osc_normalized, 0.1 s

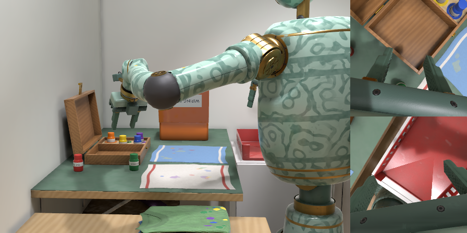R 402 -274 155, 25 0 -97, -1 -100 0, 110. L 493 363 134, 50 -17 -85, -34 -94 -1, 52. Base. Camera -690 1351 399, 69 -71 -15, -72 -69 0

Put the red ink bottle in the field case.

[0.000, 0.000, 0.000, 0.000, 0.000, 0.000, -1.00, 0.005, 0.078, -0.022, 0.000, 0.001, 0.041, 0.05, 0.000, 0.000, 0.000]
